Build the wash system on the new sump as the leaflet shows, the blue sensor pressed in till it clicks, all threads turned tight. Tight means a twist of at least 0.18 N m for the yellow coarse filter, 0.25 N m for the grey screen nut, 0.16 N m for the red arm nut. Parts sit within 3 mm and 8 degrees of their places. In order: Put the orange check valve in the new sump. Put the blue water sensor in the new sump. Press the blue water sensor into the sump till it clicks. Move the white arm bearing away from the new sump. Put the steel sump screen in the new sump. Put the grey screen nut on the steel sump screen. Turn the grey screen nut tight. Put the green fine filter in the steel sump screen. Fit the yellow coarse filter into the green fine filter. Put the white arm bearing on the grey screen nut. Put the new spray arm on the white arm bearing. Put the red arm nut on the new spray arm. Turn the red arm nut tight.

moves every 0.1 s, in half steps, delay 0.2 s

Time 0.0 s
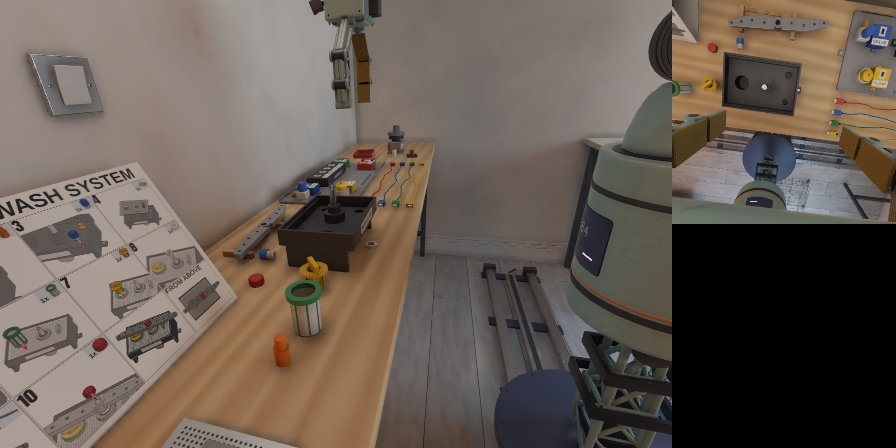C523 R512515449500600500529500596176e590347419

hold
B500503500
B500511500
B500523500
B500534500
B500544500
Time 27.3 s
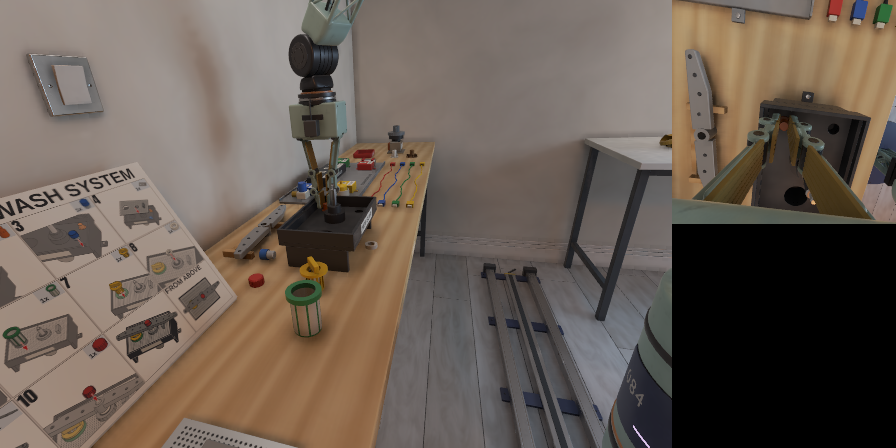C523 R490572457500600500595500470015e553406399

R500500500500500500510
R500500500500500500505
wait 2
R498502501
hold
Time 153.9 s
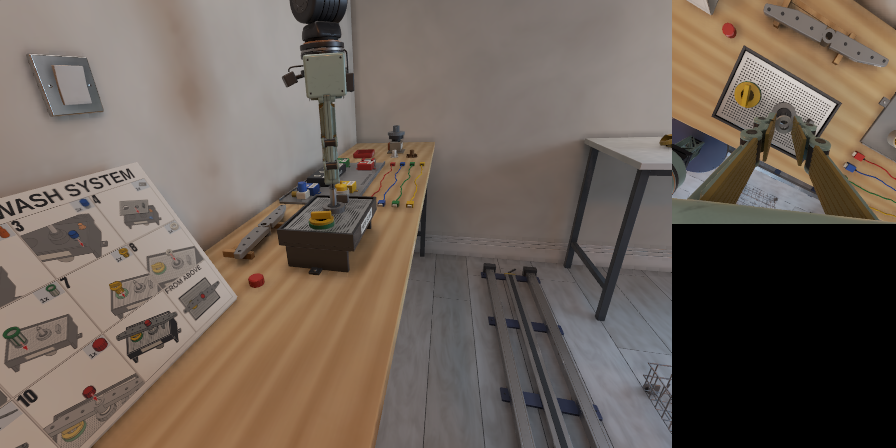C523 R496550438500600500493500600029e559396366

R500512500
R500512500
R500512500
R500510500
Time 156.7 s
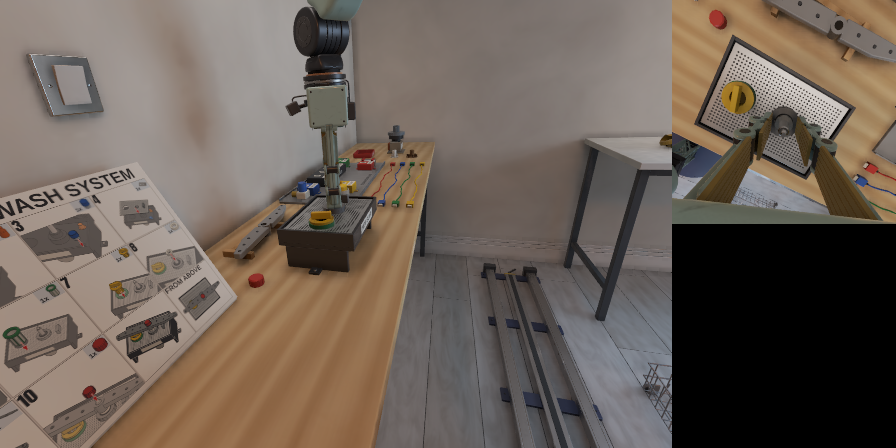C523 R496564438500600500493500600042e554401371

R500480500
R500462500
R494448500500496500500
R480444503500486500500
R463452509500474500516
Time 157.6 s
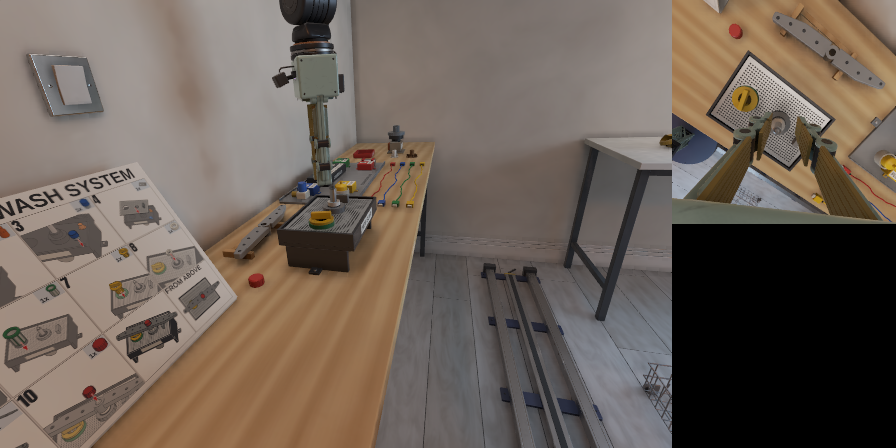C523 R490550439499600500479500598042e555399367

R409556517501438502500
R409560519501438502500
R413562518501438502500
R417564517501440504500
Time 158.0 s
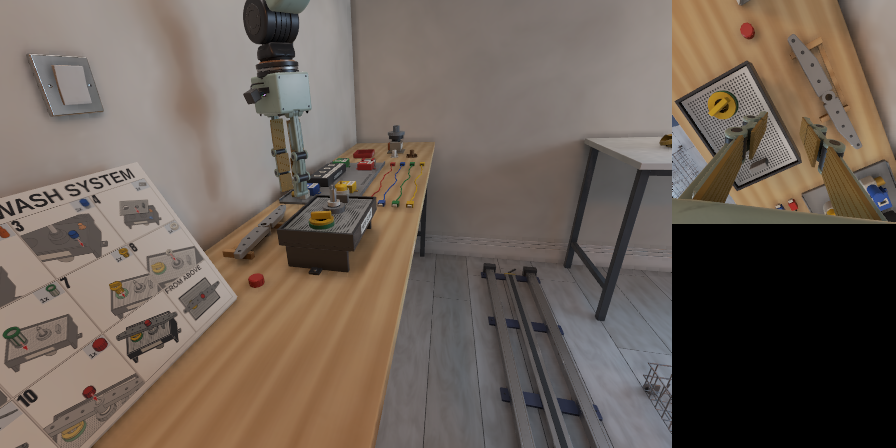C523 R470558443501600499434501575058e541411373

R424558514502446506500
R434552513502452506500
R455538510503466503500
R472524506503480503500
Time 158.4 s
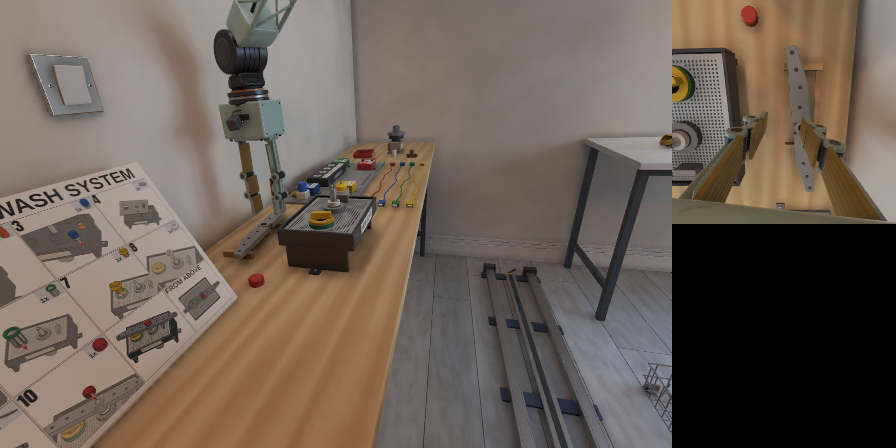C523 R452570446502600499408502540058e527426379

R487510500501490504500
hold
hold
R500500500
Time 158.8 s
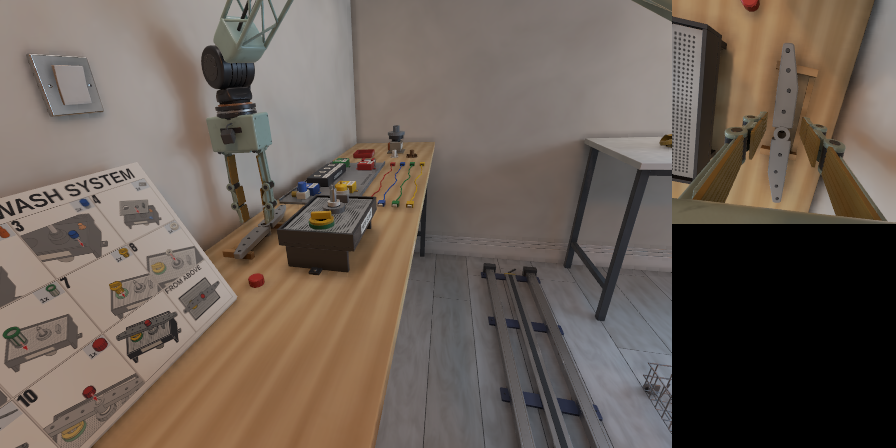C523 R445575448501600500403501523058e522433381

R498502501
R500510500
R502520499
R502532499
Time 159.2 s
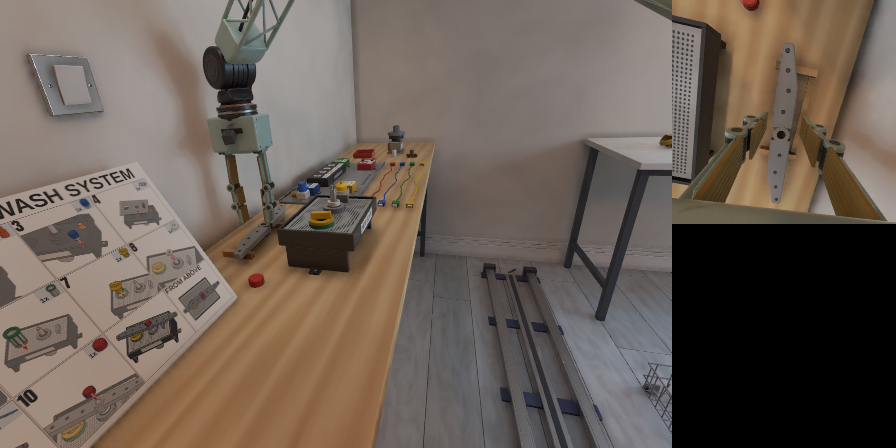C523 R445576448500600500403500522058e522432381

R502538499
R502530499
R500516500
R500506500
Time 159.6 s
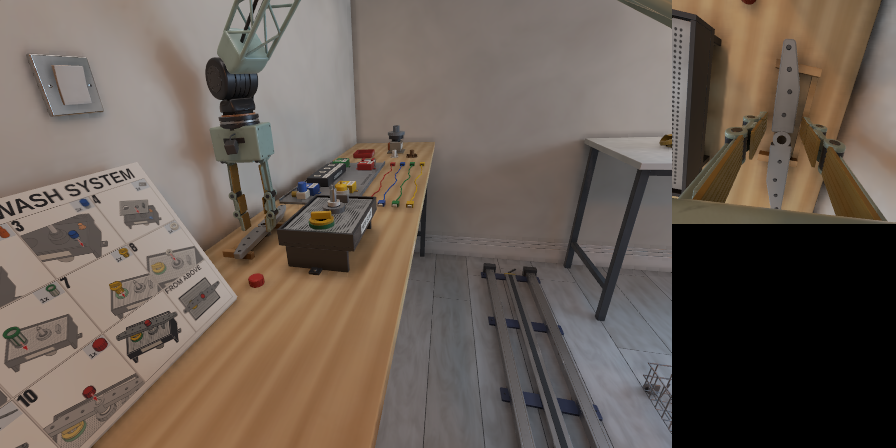C523 R445581447500600500403500522058e521435382

hold
hold
R500500500500500500474
hold
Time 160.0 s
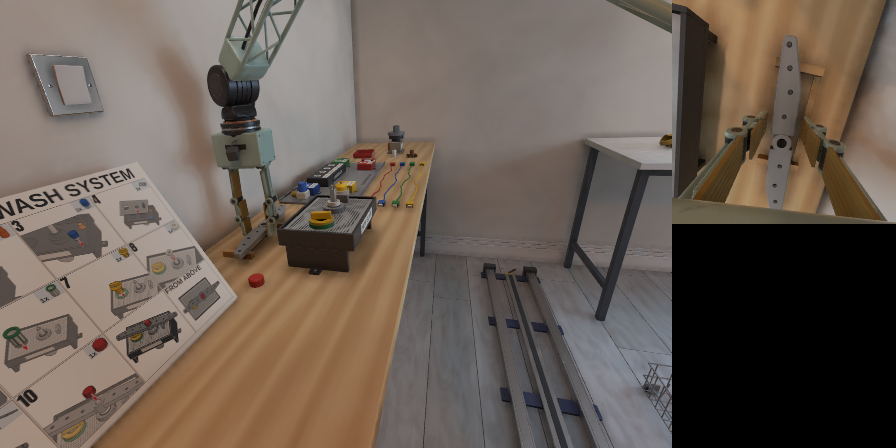C523 R445585447500600500403500522058e520436382

hold
hold
hold
hold
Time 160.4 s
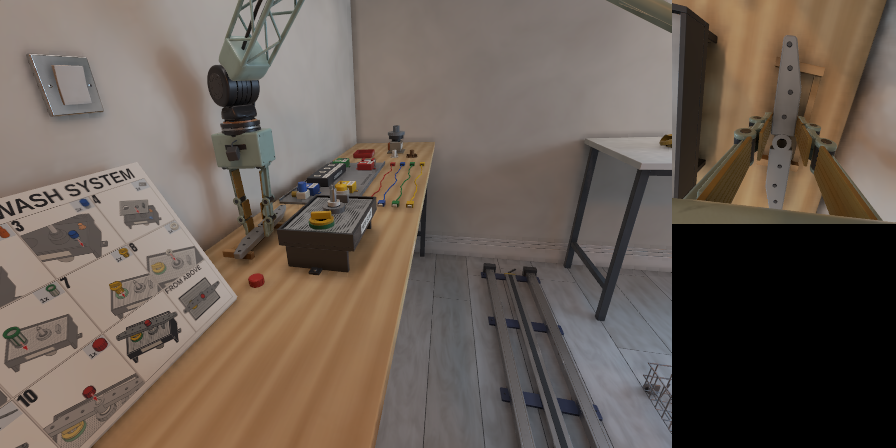C523 R445585447500600500403500522041e520436382

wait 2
R502490499500500500504
R506480498
R517460494500502500500
R531444487
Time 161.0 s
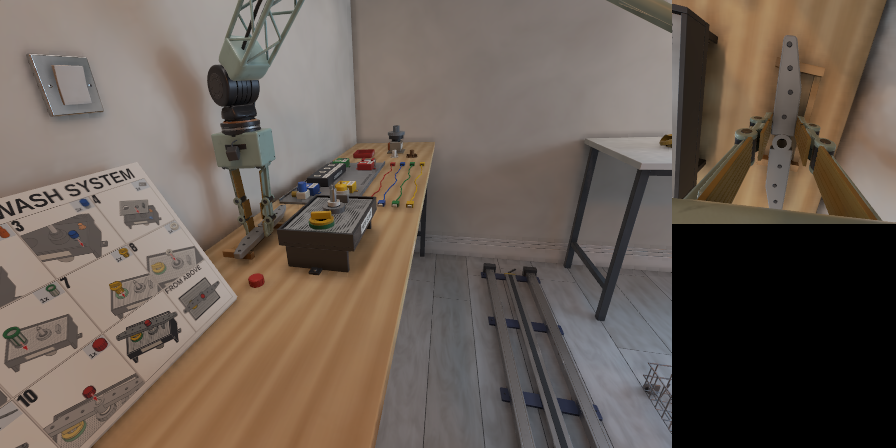C523 R445584447500600500403500522039e520435382

R554430479500504500500
R570426475500506500500
R579424472497506499500
R581424471497506497500
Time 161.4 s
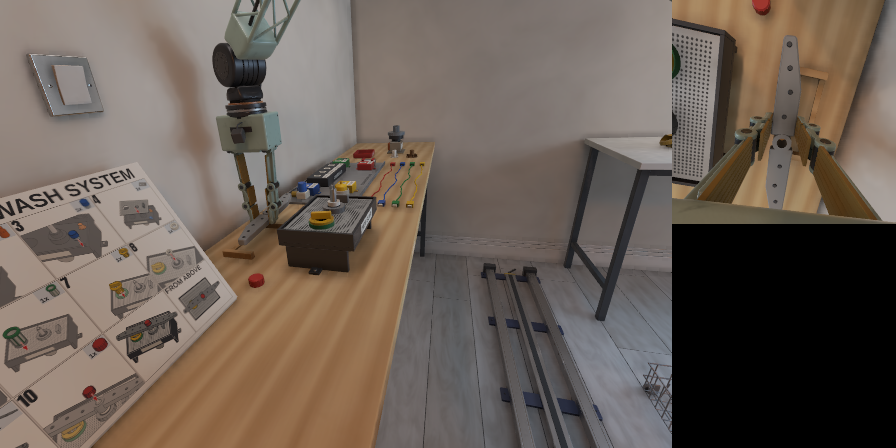C523 R452573445499600501403499524039e527425378

R583428471496506495500
R585428470496506495500
R585434470496506495500
R585442470498506494500
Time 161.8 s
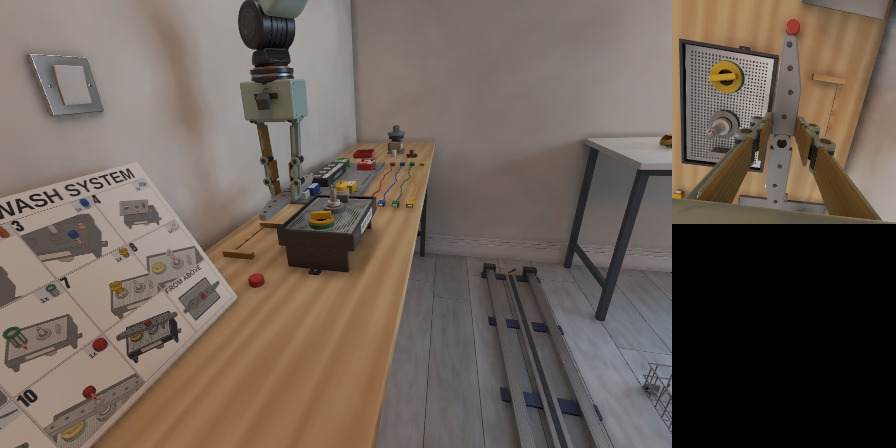C523 R470557439498600501404498529039e543407370

R574462474498506494500
R560482479
R538498487497502497500
R521504493
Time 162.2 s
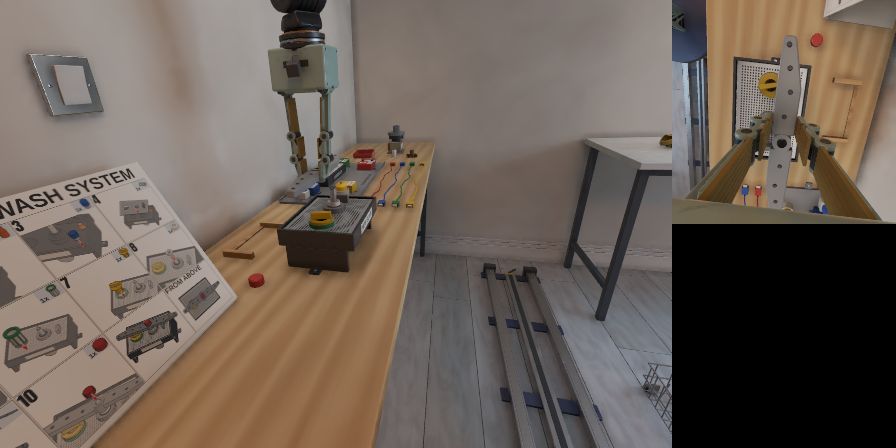C523 R488545433498600501406498533039e557395361

R508506499
hold
hold
hold
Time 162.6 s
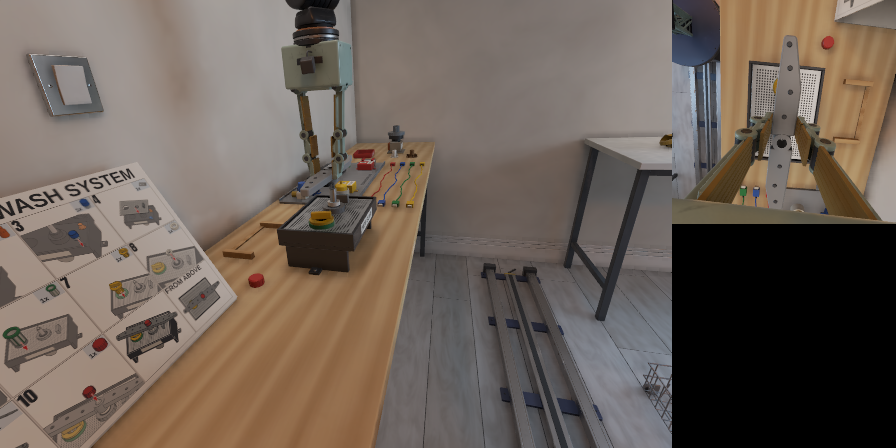C523 R493545431499600499406499534039e560393360

hold
R500504500502502499500
R499508498
R499510498
R500510500
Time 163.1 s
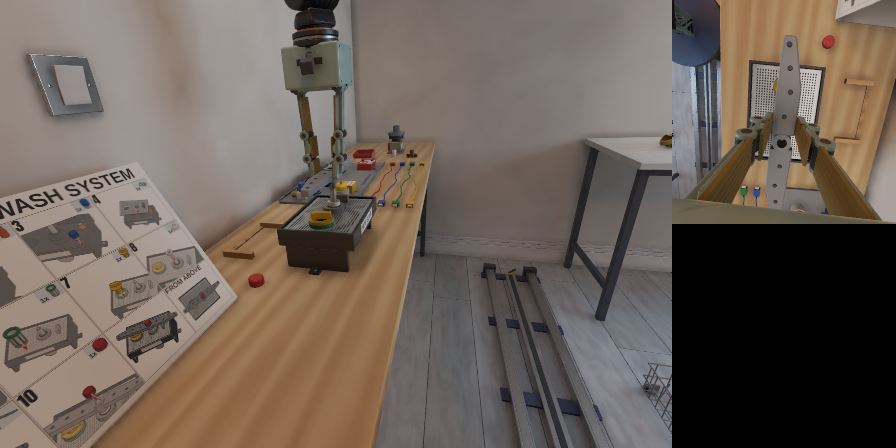C523 R493546431500600500406500534039e559393360

R500510500
R500510500
R500510500
R500510500
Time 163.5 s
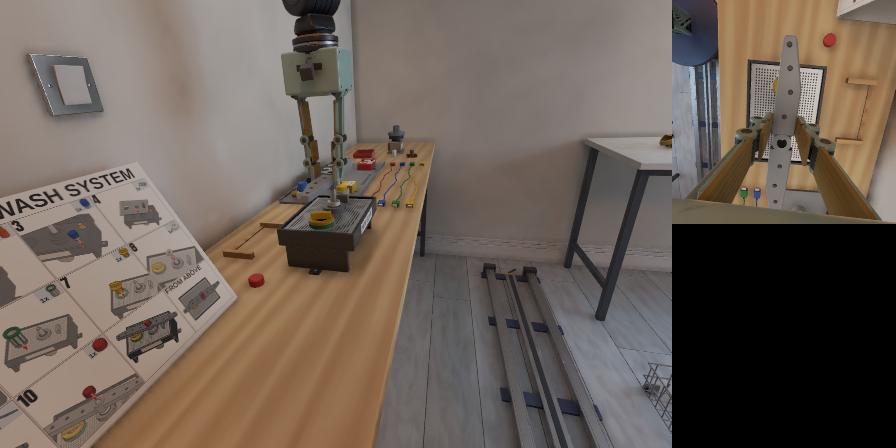C523 R493548431500600500406500535039e559394361

R500510500
R500508500
R500508500
R500508500
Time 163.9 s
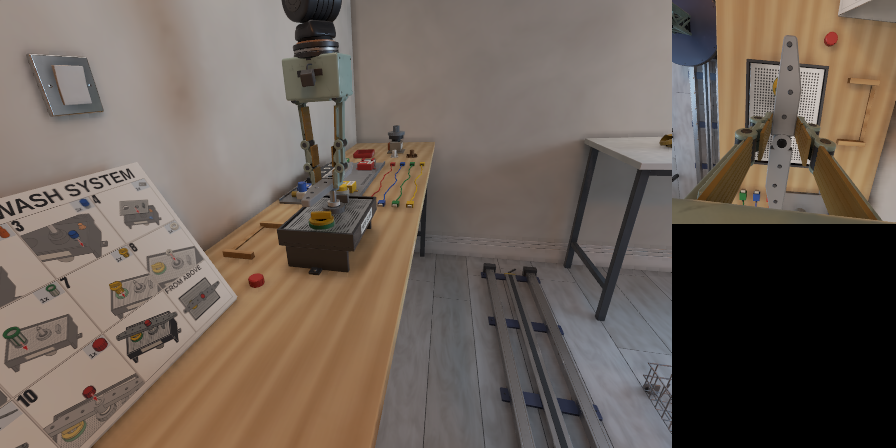C523 R493550431500600500406500535039e558395362

R500510500
R500510500
R500510500
R500510500
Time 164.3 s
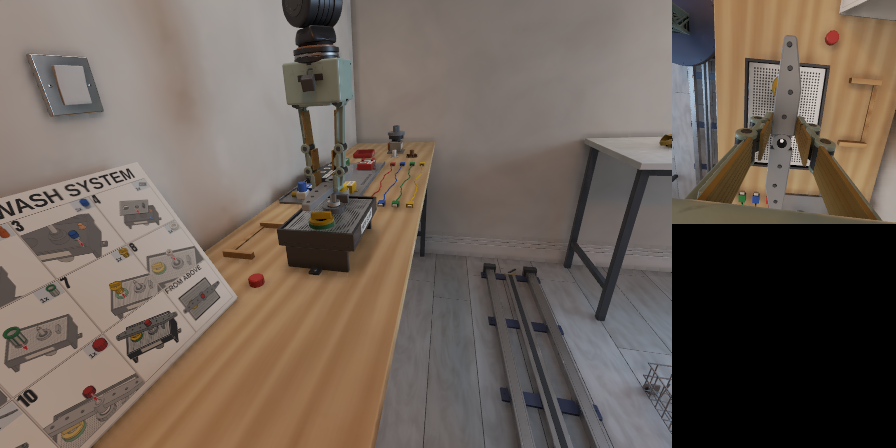C523 R493553431500600500406500535039e557396363

R500510500
R500510500
R500510500
R500510500
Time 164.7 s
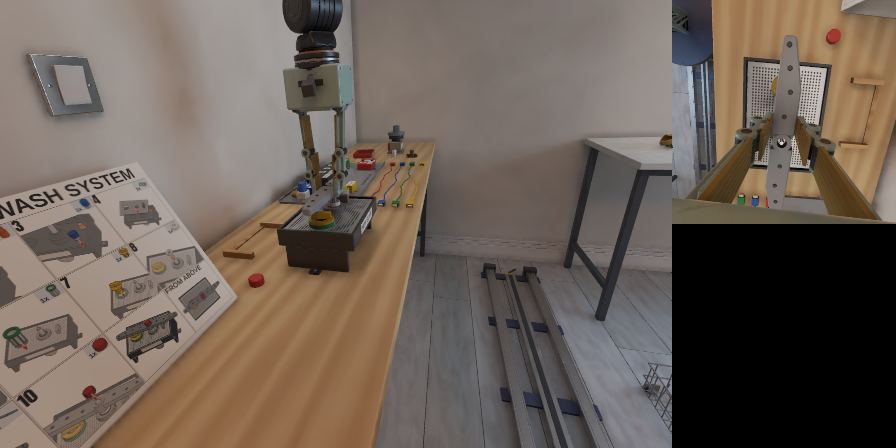C523 R493555431500600500406500535039e556396363

R500510500
R500510500
hold
hold
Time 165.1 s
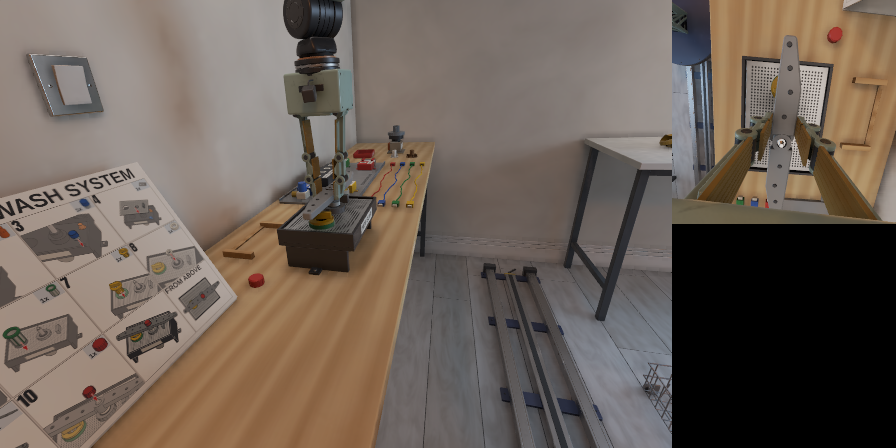C523 R493557431500600500406500535039e555397364

R500502500500500500515
hold
hold
hold
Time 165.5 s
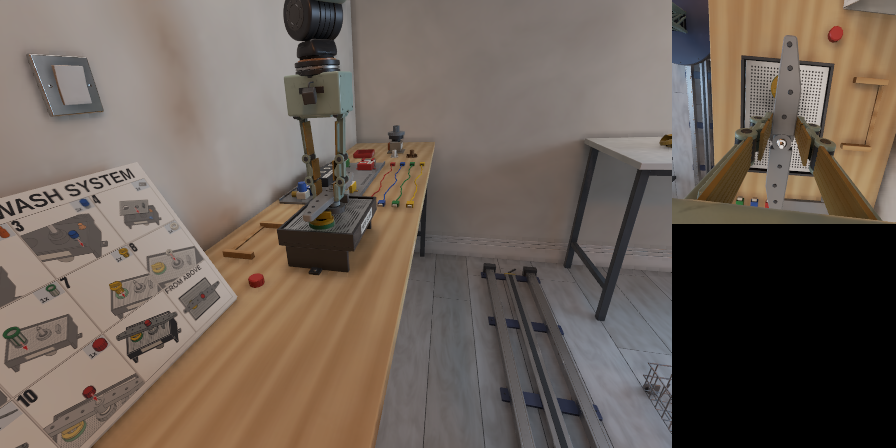C523 R493558431500600500406500535039e555397364

R500498500
R500490500
R499482498
R494472494500498500500
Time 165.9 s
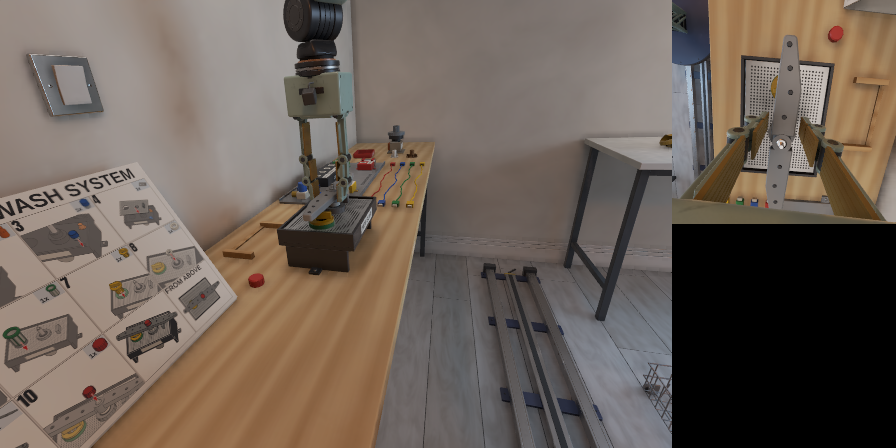C523 R493558431500600500406500535054e555398365

R484466484498496501500
R466470470500492500500
R450480454499490498496
R435496442499486498500
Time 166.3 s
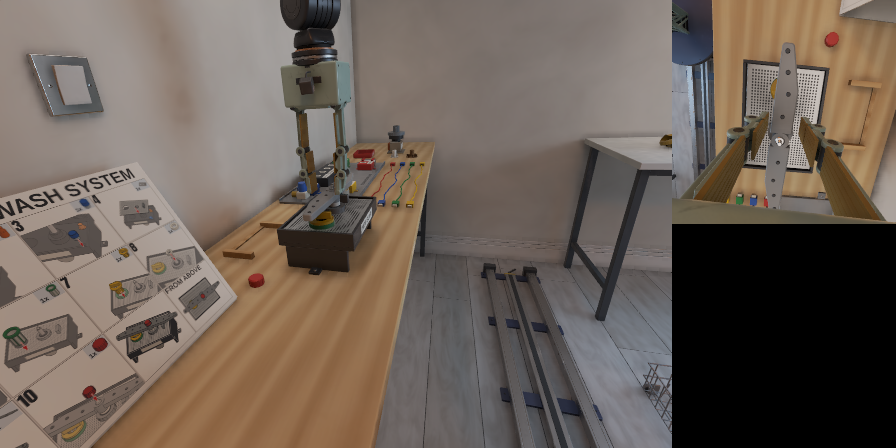C523 R492552429500600500406500533054e557395362

R426506435500484500500
R425518431499482503500
R428528434499482503500
R438546444499482503500
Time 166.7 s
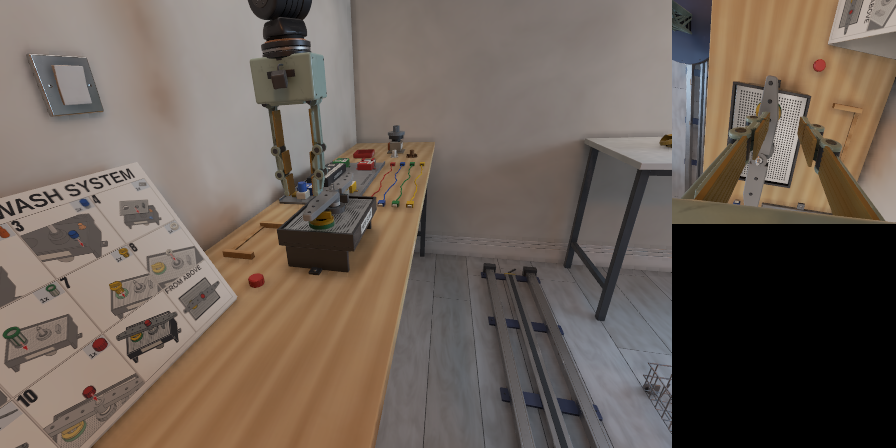C523 R481550419501600500403501525051e550395355

R442562449499484503500
R451576456497484503500
R456582460497482503500
R463580466499484503500
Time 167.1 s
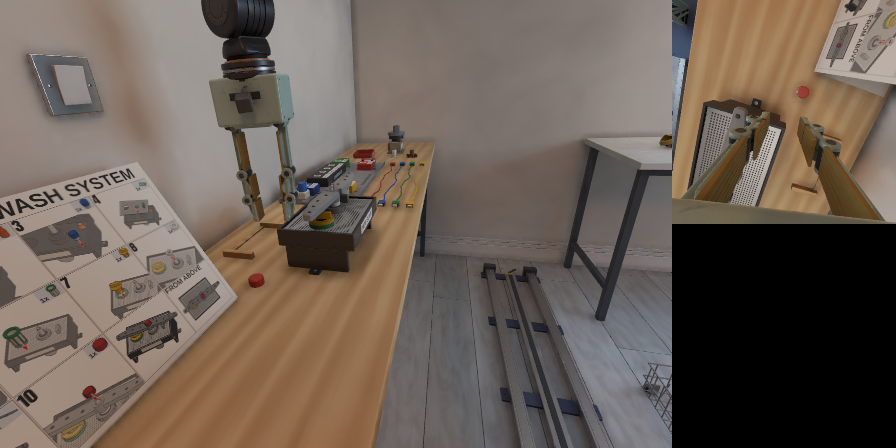C523 R466558405501600501401501512050e539400351

R468566471499488503500
R478548480499492504500
R487528488499494504500
R496512495
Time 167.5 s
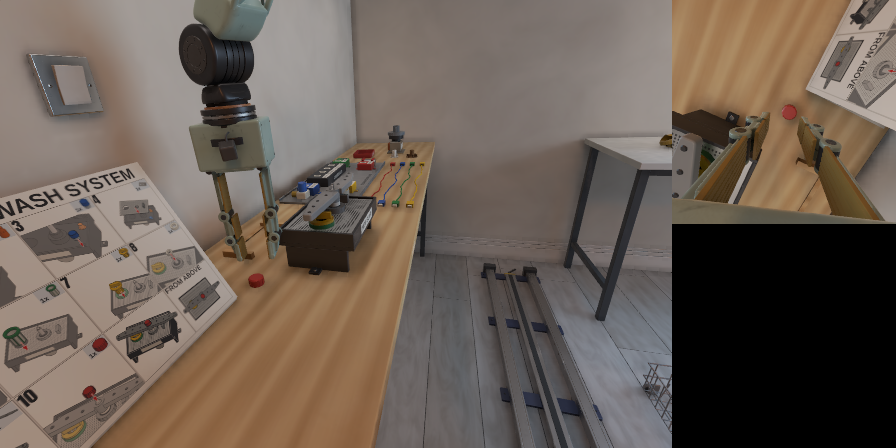C523 R457575397502600500400502500050e527409352

hold
hold
R500498500500500500500
R500500500
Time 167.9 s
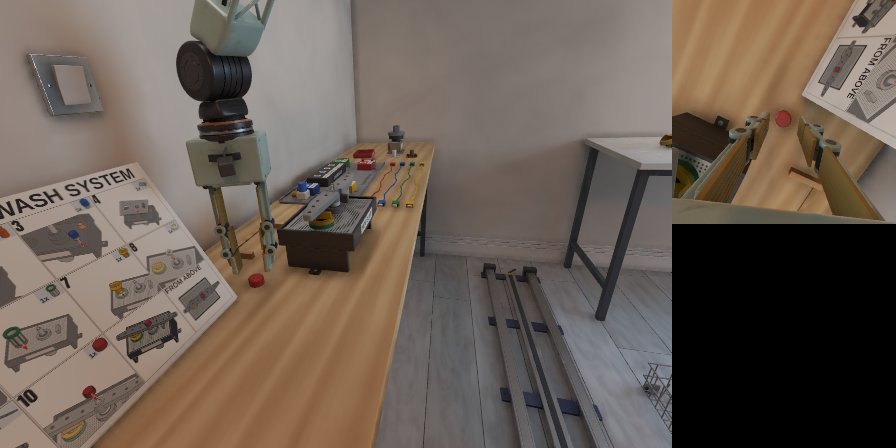C523 R455580394500600500400500496050e525411352

hold
R500502500
R500508500
R500518500
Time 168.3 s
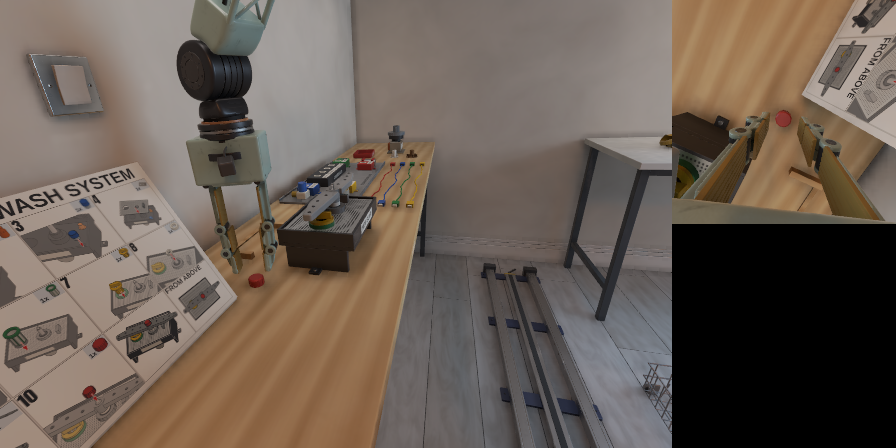C523 R455580394500600500400500496050e525410352

R500532500
R502536499
R502530499
R502518499
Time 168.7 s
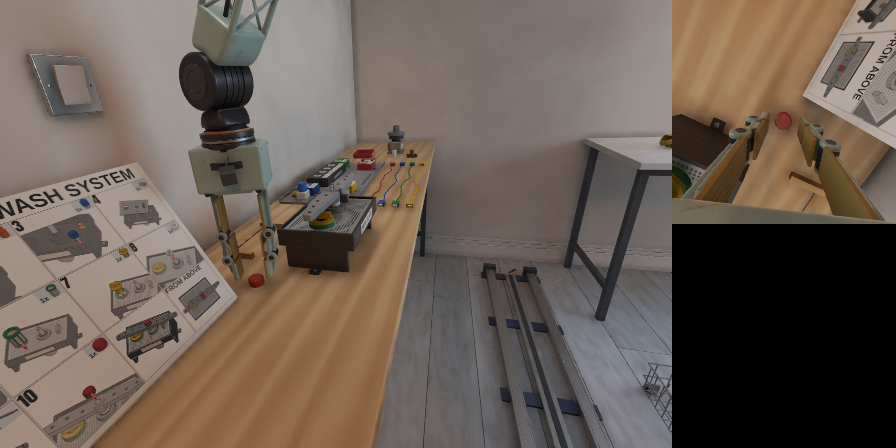C523 R455585394500600500400500496050e523412353

hold
hold
hold
R500500500500500500474
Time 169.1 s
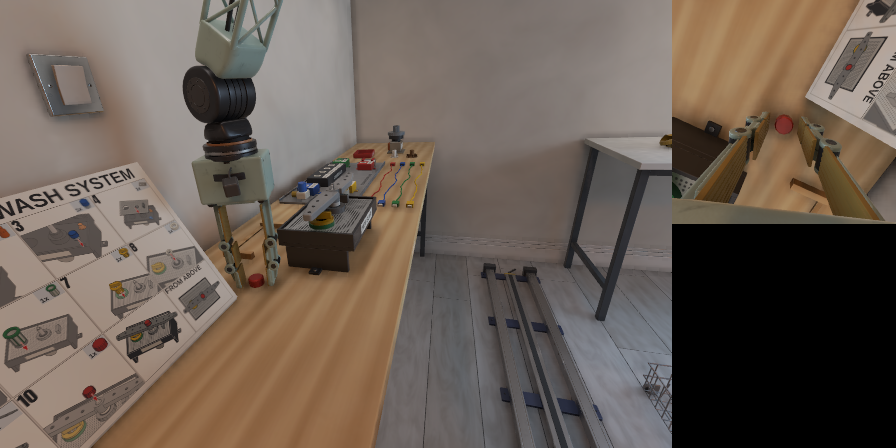C523 R455589394500600500400500496050e521415354

hold
hold
hold
hold
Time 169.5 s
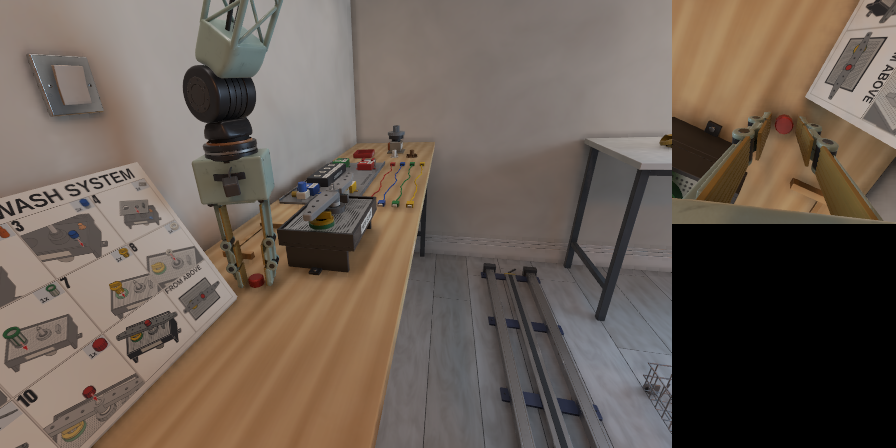C523 R455588394500600500400500496037e521415354

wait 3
R500490500
R501478504
R508456510500496500500
R517438517500492500500
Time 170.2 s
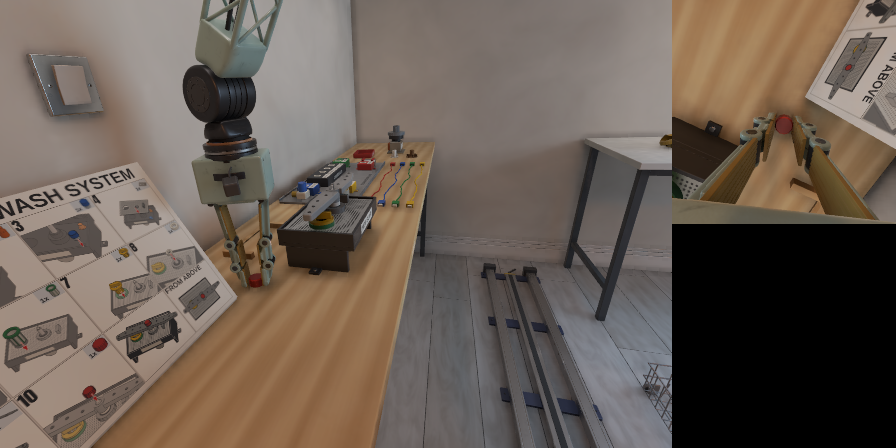C523 R455588394500600500400500496029e522414354

R528420526500488500500
R536412536499484498500
R544412546499482498500
R551420554499482498500
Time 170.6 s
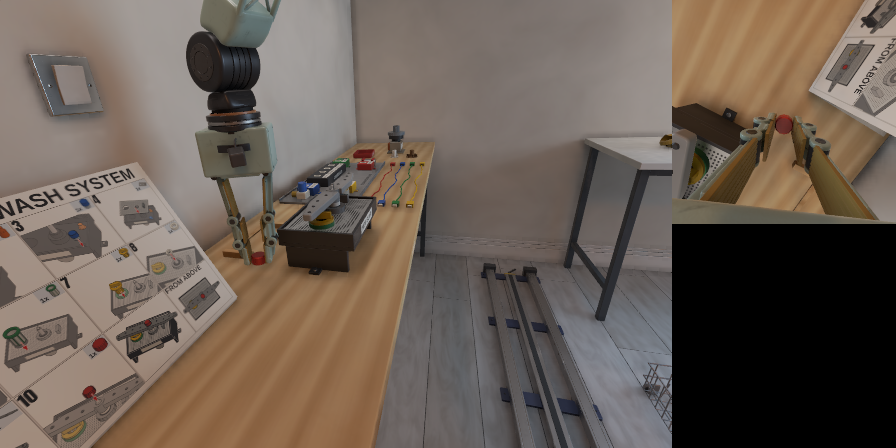C523 R458577397499600500400500492029e530407352

R557430560499482498500
R564442567499482498500
R570454573501482496500
R573464576501482497500
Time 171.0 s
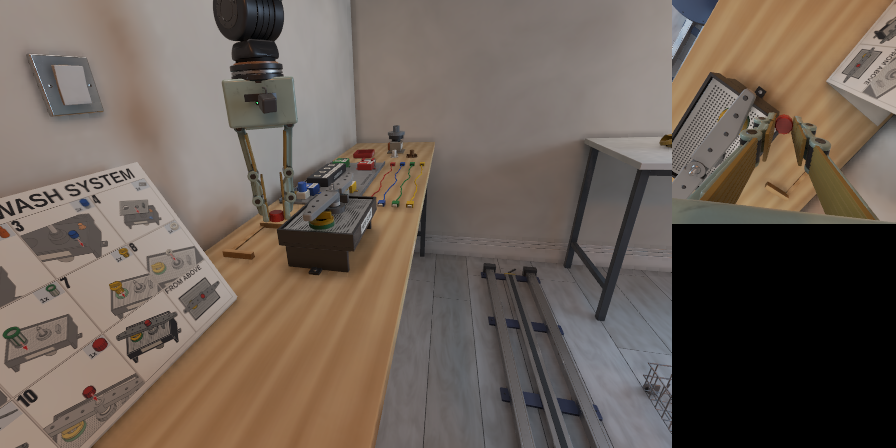C523 R469557409499600500403499477029e543398353

R575476580501484497500
R574482578501484497500
R562492567503486497500
R550500552503488497500
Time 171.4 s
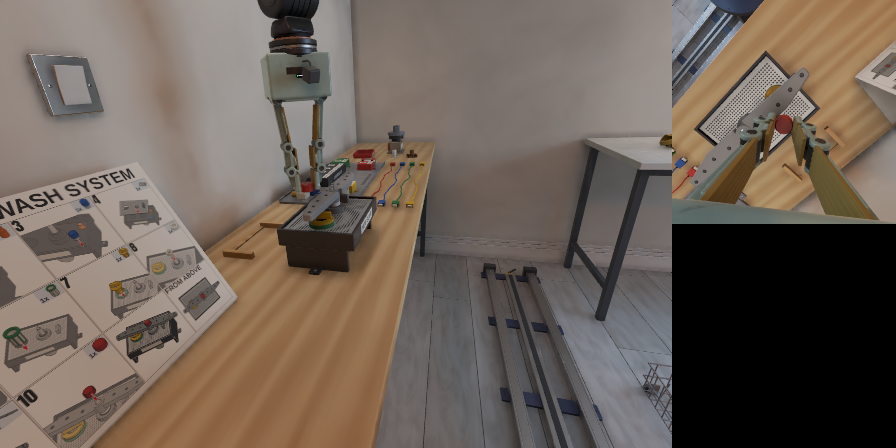C523 R484549426499600499407498464029e554395359

R530506532503492497500
R516508516
R506506506
hold
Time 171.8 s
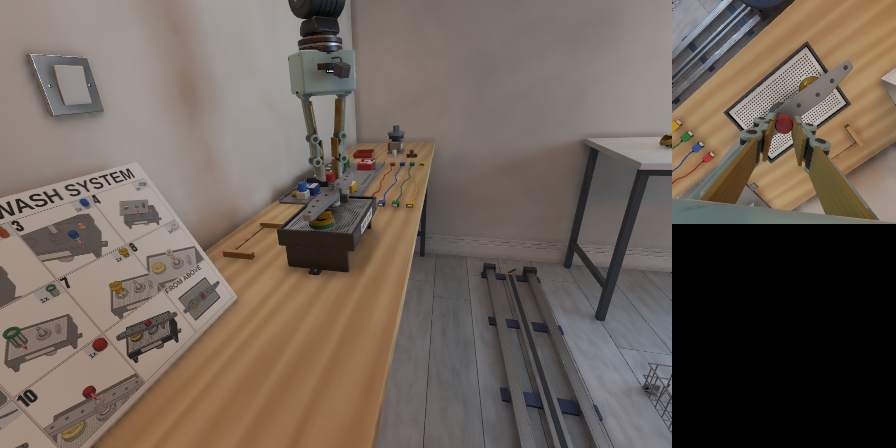C523 R495548437499600499410499456029e559396365

hold
hold
R497502499
R497506499
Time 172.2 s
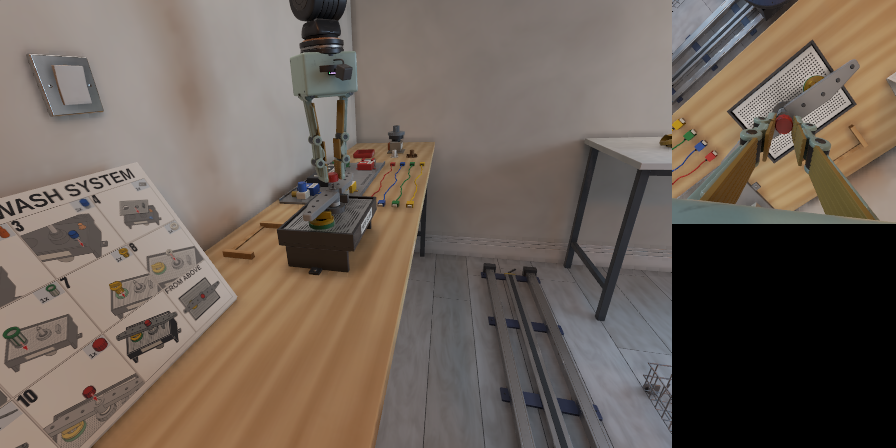C523 R496549438500600500410500456029e559396365

R497510499
R500512500
R500512500
R500510500
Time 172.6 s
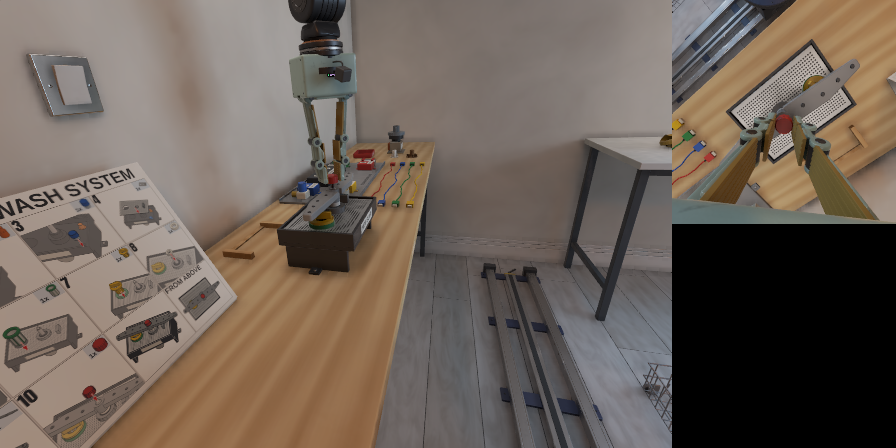C523 R496550438500600500410500456029e559396366

R500510500
hold
hold
R497502499500534500500
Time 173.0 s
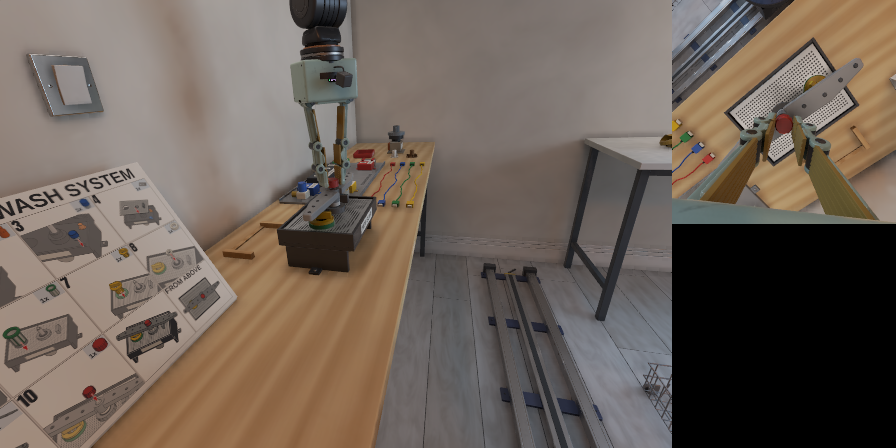C523 R496552438500600500410500456029e558397366

R497504499500568500500
R497504499500580500500
R499504498500580500500
R499504498500582500500
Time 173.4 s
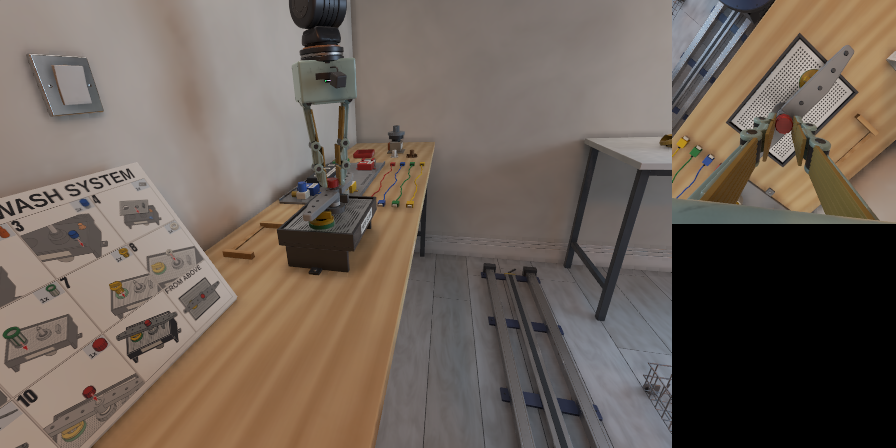C523 R496552438500600500404500472029e558397366

R499504498500582500500
R497504499498582501500
R497504499498582501500
R497504499500582500500
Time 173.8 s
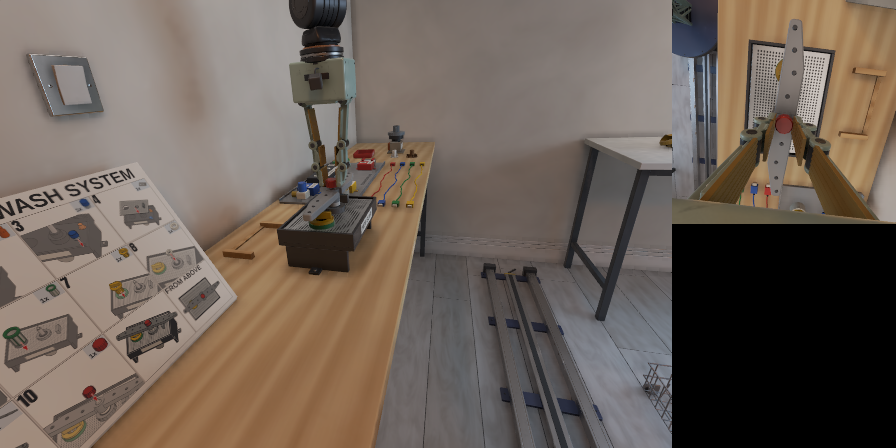C523 R496552438501600500408500539029e558397366

R497502499500580500500
R497502499498580501500
R497502499498582501500
R497502499500582500500
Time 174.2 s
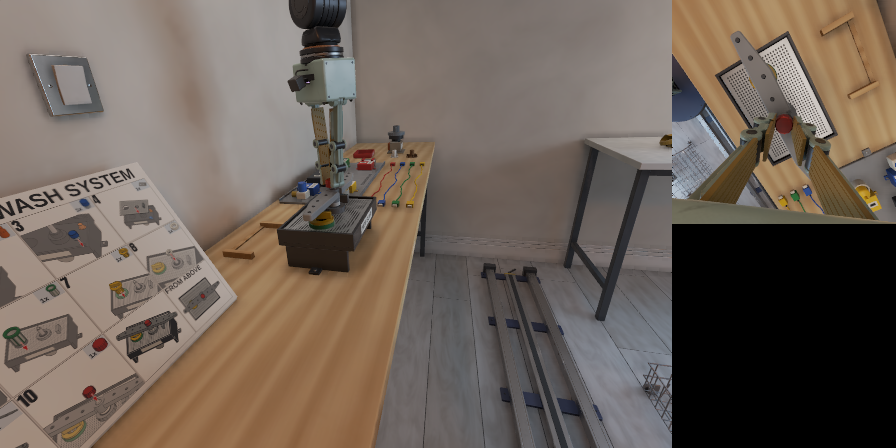C523 R496552438501600500441500581029e558397366

R497502499500582500500
R497502499499582503500
R497502499499582503500
R497502499500582500500
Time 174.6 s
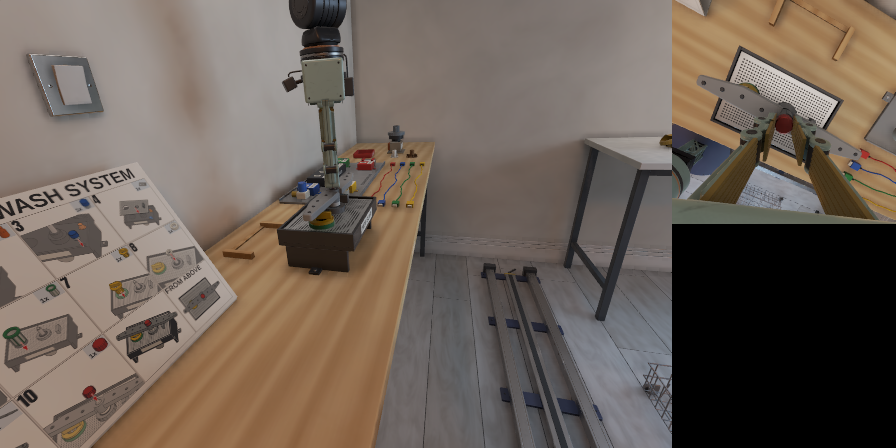C523 R496552438501600500497500600029e558397366

R497502499500582500500
R497502499498582501500
R497502499499580503500
R497502499500580500500
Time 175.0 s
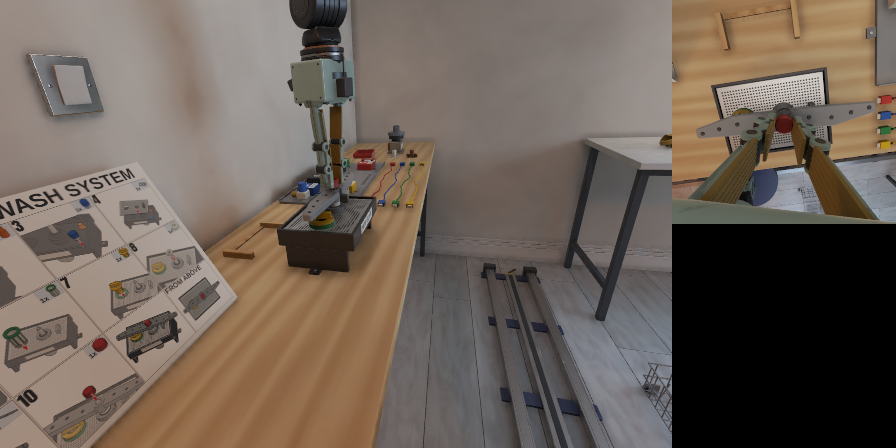C523 R496552438500600500562500578029e558397366

R497502499500582500500
R497502499498582501500
R497502499499582503500
R497502499501582502500
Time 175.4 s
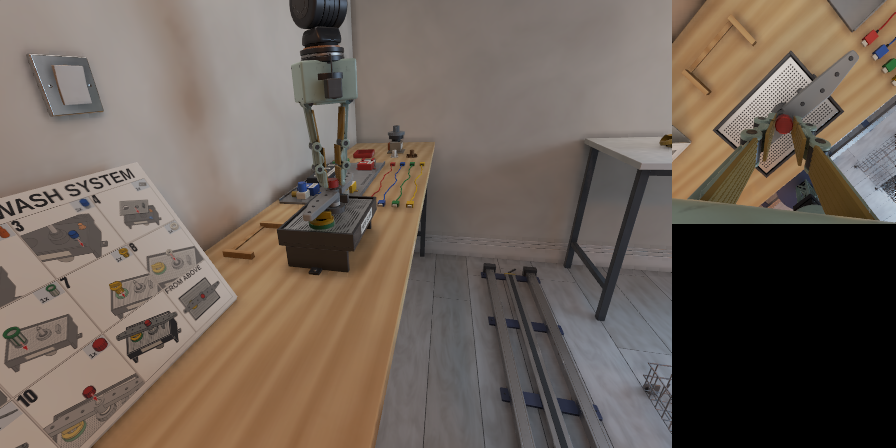C523 R496552438500600500596500529029e558397366

R497502499500582500500
R497502499499582503500
R497502499499580503500
R497502499500580500500
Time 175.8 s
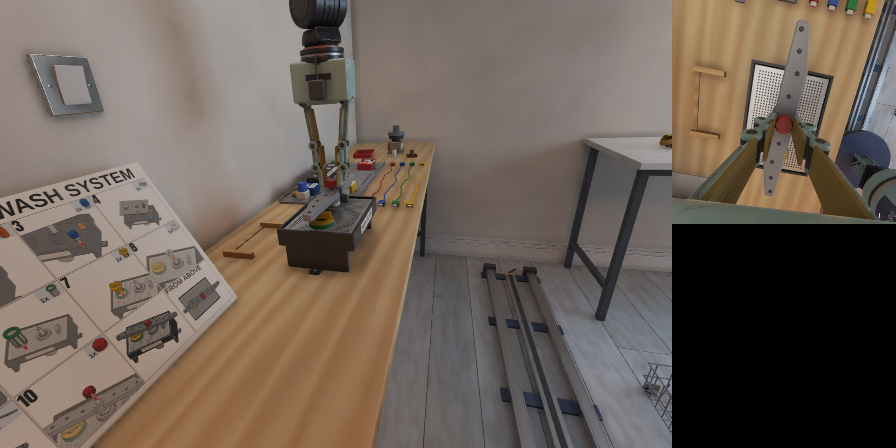C523 R496552438500600501597500476029e558397366

R497502499500582500500
R497502499501582502500
R497502499499582503500
R497502499501582502500
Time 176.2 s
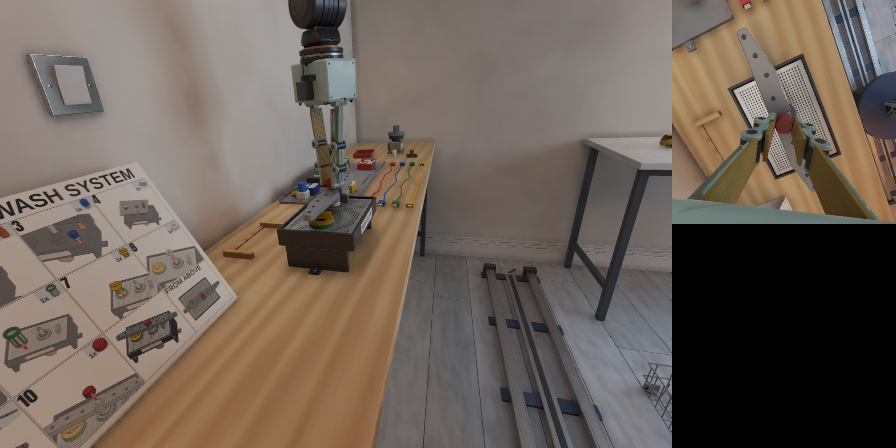C523 R496552438500600501560500420029e558397366

R497502499501582502500
R497502499501580502500
R497502499501580502500
R497502499500582500500
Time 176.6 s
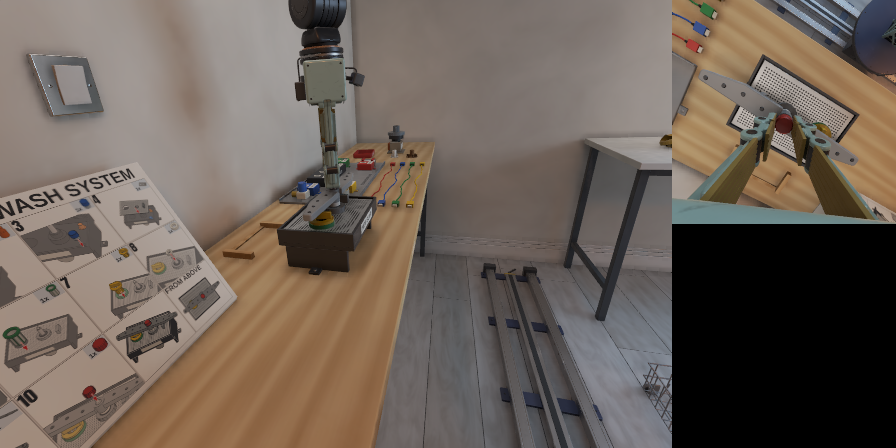C523 R496552438500600501510501400029e558397366

R498502501500570500510
R497502499501538502500
hold
hold
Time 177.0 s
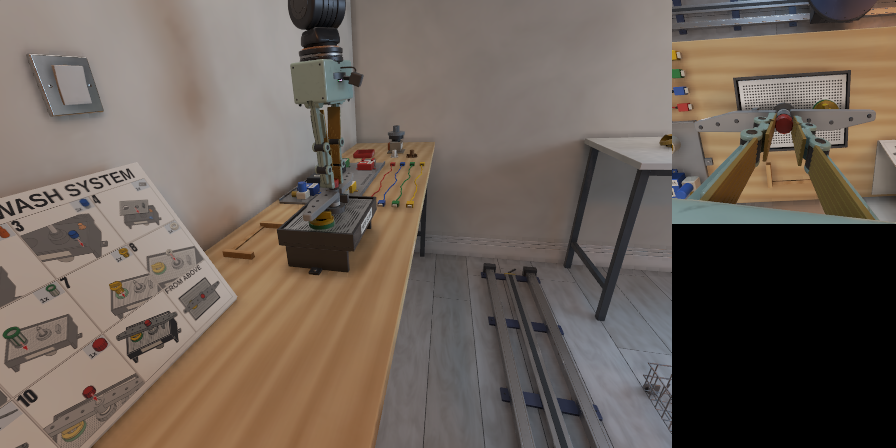C523 R496552438501600500447501415029e558397366

R501500502500488500500
R500498500500456500500
R500498500500430500500
R502498499500420500500
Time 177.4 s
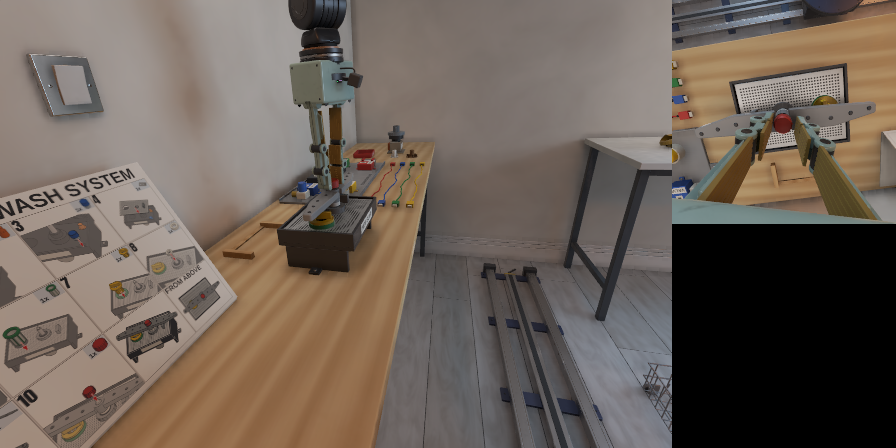C523 R496552438500600501446501416039e558397366

R500500500500420500500
R500500500500420500500
R500500500500420500500
R500500500500420500500
